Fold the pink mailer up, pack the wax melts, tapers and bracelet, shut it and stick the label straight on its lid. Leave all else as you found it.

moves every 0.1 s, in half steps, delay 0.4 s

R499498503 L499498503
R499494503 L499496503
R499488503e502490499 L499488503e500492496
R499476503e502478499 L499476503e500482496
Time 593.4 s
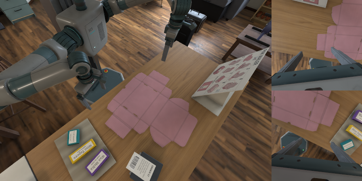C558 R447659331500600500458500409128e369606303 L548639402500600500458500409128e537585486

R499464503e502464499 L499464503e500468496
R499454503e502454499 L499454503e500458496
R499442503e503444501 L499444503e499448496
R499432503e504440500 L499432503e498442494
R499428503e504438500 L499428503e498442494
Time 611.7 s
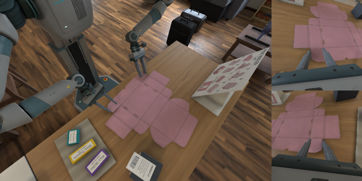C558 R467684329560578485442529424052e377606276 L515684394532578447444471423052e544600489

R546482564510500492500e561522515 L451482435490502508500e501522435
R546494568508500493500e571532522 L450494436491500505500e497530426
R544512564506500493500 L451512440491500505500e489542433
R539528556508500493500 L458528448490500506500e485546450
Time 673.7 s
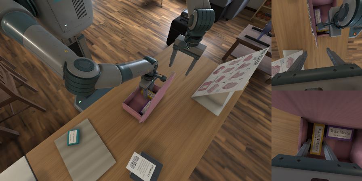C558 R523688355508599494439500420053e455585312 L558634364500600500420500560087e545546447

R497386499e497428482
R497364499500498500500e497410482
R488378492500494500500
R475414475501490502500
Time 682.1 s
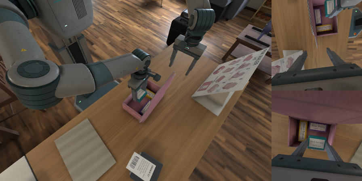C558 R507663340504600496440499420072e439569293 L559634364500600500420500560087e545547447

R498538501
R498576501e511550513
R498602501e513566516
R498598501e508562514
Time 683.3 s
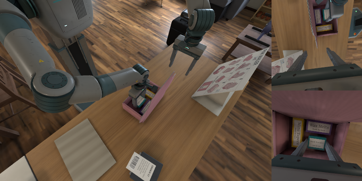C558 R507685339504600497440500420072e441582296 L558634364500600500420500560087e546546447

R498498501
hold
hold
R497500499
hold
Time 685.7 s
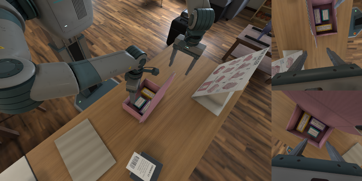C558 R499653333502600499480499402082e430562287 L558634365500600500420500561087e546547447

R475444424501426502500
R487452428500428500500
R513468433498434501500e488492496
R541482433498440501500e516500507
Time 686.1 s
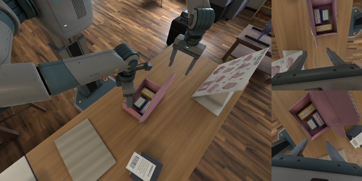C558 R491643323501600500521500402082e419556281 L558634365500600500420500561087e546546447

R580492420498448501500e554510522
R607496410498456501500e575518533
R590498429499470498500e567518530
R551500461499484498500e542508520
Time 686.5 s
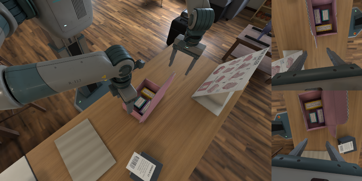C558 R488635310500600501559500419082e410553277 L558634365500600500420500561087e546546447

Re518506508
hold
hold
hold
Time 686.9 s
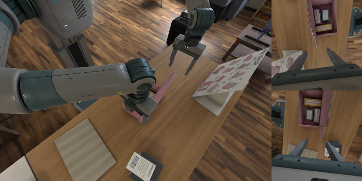C558 R503634297499600501578501437082e420555281 L558634365500600500420500561087e546546447

R514518518501500502460 L485520484501500502460
R525536537501500504460 L472538466503500503460
R535552553502500506464 L460554451504500505465
R535554553504500505500 L459554449504500505500
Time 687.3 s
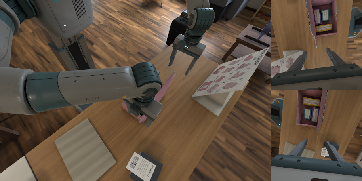C558 R505634295500600500580500440082e421555282 L558634365500600500420500561087e546546447

R526540539 L469538463
hold
hold
hold
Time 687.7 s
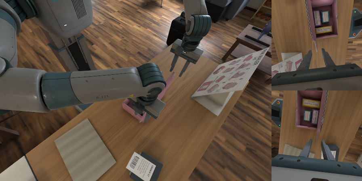C558 R508639299498600501580502440041e426558284 L555639361498600501421498561041e545550442

hold
hold
hold
hold
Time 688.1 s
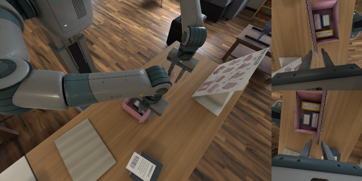C558 R512644304497600503580504439041e431561287 L551644356497600503421496561041e543553436

hold
hold
hold
hold
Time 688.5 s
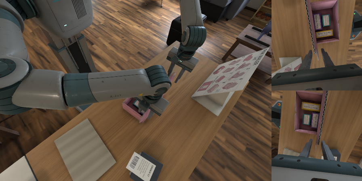C558 R512644304497600503580504440041e431562287 L551644356497600502421496561041e543553436

L498496501
hold
hold
R497498503500500500460 L496498501500500500460
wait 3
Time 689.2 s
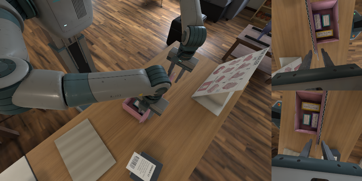C558 R512644304497600503580504440041e431562287 L551644356497600502421496561041e543553436

R497498503498510501500 L497498503500490500500
R493498505498530501500e506496504 L493498505502472499500e496496495
R490498508498550501500e503492503 L488498507501450497500e497490497
R488498513496568501500 L484498508501432497500e497488497
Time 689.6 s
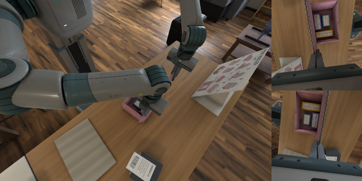C558 R512644304497600503580504440002e431562287 L551644356497600502421496561002e543553436

R485498517496578500500 L480498510500422496500e498486501
R485498521495584498500 L476498509499416496500e499484503
R485498523494586496500 L473498508496416495500e498478507
R484498525495586493500 L471500509495414491500
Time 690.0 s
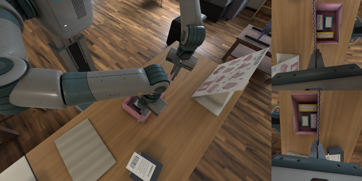C558 R511644305497600502568504426002e430560287 L550644356497600502411496546002e543552436

R481500529493584488500 L467502509489416489500
R478502532490582480500 L464504512483418485500
R475506535490578474500 L458506514476422483500
R474510538490572468500 L455510517471426481500
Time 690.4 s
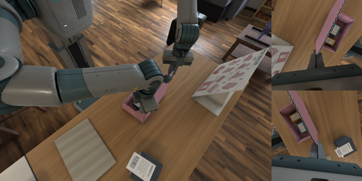C558 R509644308500600500526500404002e428558286 L546644358500600500400500501002e543548438

R472514539488568464500 L456514519466432479500e512514530
R472518539488566458500 L456520519462436478500e523562536
R469524538488560453500 L456524519456440476500e530602538
R469530538486552447500 L458530518451446474500e522610524
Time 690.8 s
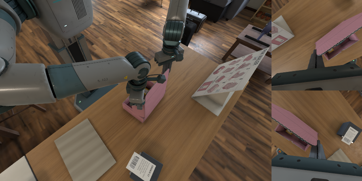C558 R505645313511599492480494402002e424556283 L541645359511599492411506455002e543543441

R469536536484542442500 L459536520449456468500e516612509
R465544533477530440500 L459544522447470463500
R467548530471518441500 L462548523451482457500
R467552526466506446500 L466552524456494453500e484636463
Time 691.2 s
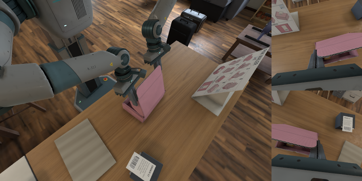C558 R501648319530592477446497416002e420558281 L534648362530592477433504426002e546548447

R472552522462500451500e528626534 L472552522463502450500e476628456
R476552516458494458500e521626539 L477550519472506449500e471630464
R481548512458492465500e504630537 L482546515477508451500e467636487
R487540509466494472500e484620530 L485538512482506460500e471626507
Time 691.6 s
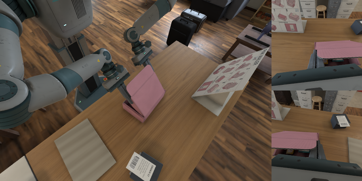C558 R496655324554573459434506425002e422572282 L528655365554573459446494416002e547568447

R490524506477496485500e468594517 L490524508490504474500e480596527
R498498501498498505500e456542491 L499496503506502500500e499540548
R507472495515500527500e461482470 L507472495521502522500
R513456491528500540500e473430459 L513454491531502537500
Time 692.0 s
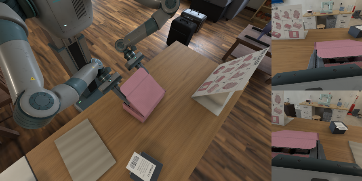C558 R492663326570547447438505422002e425594287 L524663368570547447441496419002e543590441

R515454490528500540500e487412460 L515452490530502538500
R512466493521500526500 L510466492519500527500
R506482498511500513500
hold
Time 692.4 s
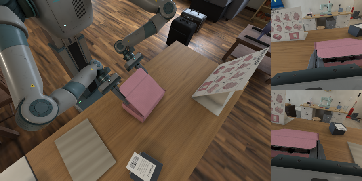C558 R492663326569550447438502421002e419603287 L524663368569550448440499420002e542599447

hold
hold
R499498503497500497540 L496498501497500497540
R497502503496500495540 L496500501496500495540
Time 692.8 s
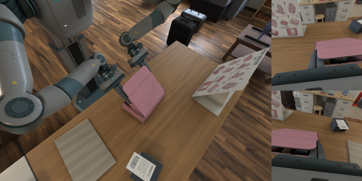C558 R494658325560566454438501421002e417592283 L526658367560566454440499420002e546586450

R493504505495500493537 L493502505495500493540
R488502509493500492500 L489502511494500490540
R468500523487500484500 L469502525486500482540
R442502533480500476500e504560522 L454502548482500475519
R409524503485500482500e461550498 L475518585
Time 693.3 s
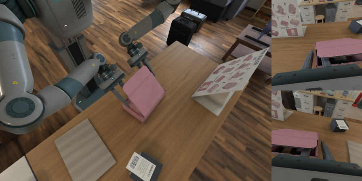C558 R494658325561564454438501421042e417593283 L526658367561565454440499420042e546587450

R393542462495498498500e412514467 L514532615495502491500e507538617
R410538434512498521500e394456442 L549536616511504506500e520490657
R444518438526498539500e410406438 L563530591524508517500e525448653
R478494455537500550500e444376449 L573512540536512527500e524410613
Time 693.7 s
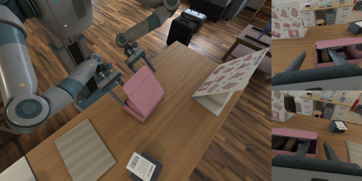C558 R490659328565557450439501421060e417599285 L522658370566557450440499420100e544594449

R497482469542502554500e469368463 L585500497545514534500e525382565
R496476489546502557500 L585486465550518541500
R487474509546500557500 L580476452549522543500
R472476532546500557500 L568470448543530544500
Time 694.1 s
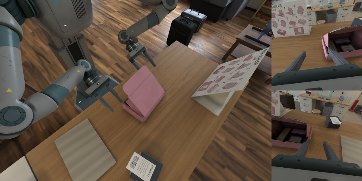C558 R475664320563561452440499420060e403596278 L527664388565558450438501421100e546595469

R458478553546500557500 L553468449534538543500
R457480560541500551500e528452506 L543466449525546542500
R467486547529500536500 L533466447520550540500
L529464442519550538500
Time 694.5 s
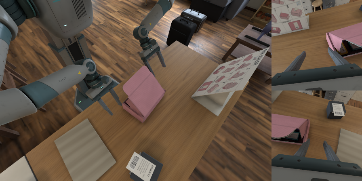C558 R475662316538587470439499420060e400576273 L541664385547581464430509429100e550575476

R491498510 L520466436520552540500
L511466429520554541500
L498468428520556541500
L489472432518556542500
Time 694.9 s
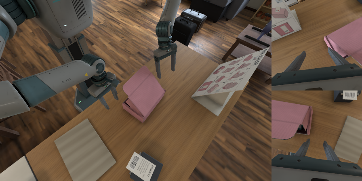C558 R469658324512599491440500420060e403566274 L550659377518594472414501449100e550559472

L479478433518552540500
L466484434516546535500
L444492427513536527500
L420498415508522516500e444530372
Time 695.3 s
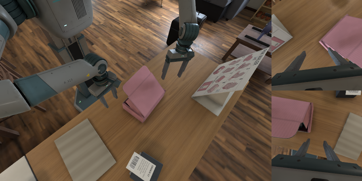C558 R468658326508599494439500420060e403566274 L554654365489598483404485476100e549559457

L393506400e443516387
L369512388
L375512398
L412508433
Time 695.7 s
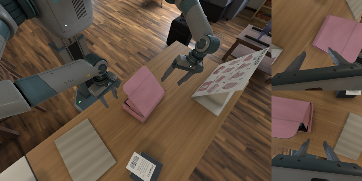C558 R468658325508599494439500420060e403566274 L549651354465594498406465500100e543568433

L459502471497500499500
hold
hold
hold
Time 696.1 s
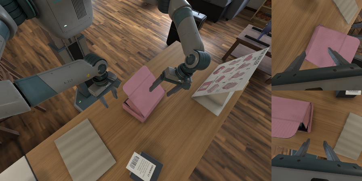C558 R468658325508599494439500420060e403566274 L530653336462593502408462504100e534570416

hold
L498498501
R498496501 L498510501499500498500
R498492501 L501534502500500494500
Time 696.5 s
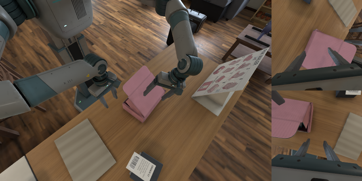C558 R468658325508599494440500420060e403566274 L525653332463593502407463504100e533571413

R497486503 L501560502500498489500
R494484511 L499576503500498483500e489524489
R493484520 L493576505498500479500
R496490527 L490568508498500477500
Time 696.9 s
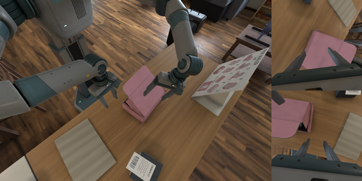C558 R468658325508599494439500420060e403566274 L525653332463593501407463504100e533571413

R512498547 L490556508498500479500
R541508574 L492538507498500484500
R570516604e629518555 L494522507
R589526624 L494510507
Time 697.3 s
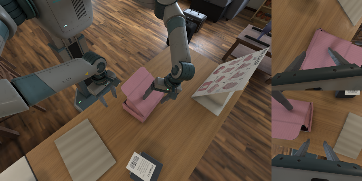C558 R467656326508599494439500420060e403565274 L525664332470595501405470503100e532574412

R592538627
R585554620
R568568598
R548574569e569562561
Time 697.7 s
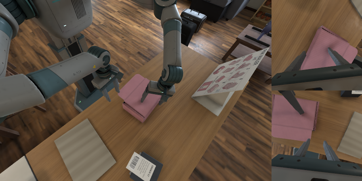C558 R472657336508599494439500420060e415567278 L523672333479598501402479504100e532575412

R528576540e539554541
R514574518
R505572507 L499496503501500502500
R501572504 L501494502500500506500
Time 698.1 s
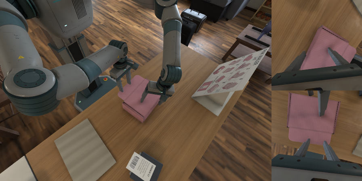C558 R486666356507600493439499420060e437574292 L523672333479598500402479504100e532575412

R503562497 L503494501501498515500
R515536488 L504488500501498525500
R523506481 L503484501503500535500
R529474476 L503480501501500542500
